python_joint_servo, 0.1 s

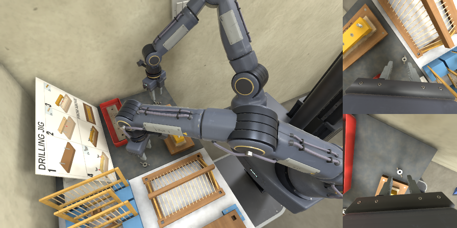R joints 62 23 34 105 -40 51 -124, 367 -447 873, 0 0 -100, -88 -47 0, 40. L joints -38 74 2 43 -16 79 3, 521 -167 897, -6 1 -100, 66 75 -3, 40. Torso joints 490. Base. Camera 562 177 1530, -25 -57 -78, -91 42 -2
right.servo_j([1.077, 0.406, 0.600, 1.839, -0.700, 0.898, -2.162])
right.gripper.move(0.040)
left.servo_j([-0.659, 1.296, 0.028, 0.752, -0.273, 1.379, 0.048])
left.gripper.move(0.040)
torso.move(0.490)
base.move(0.000, 0.000, 0.000)

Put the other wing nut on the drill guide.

left.servo_j([-0.630, 1.294, 0.058, 0.787, -0.343, 1.308, -0.229])
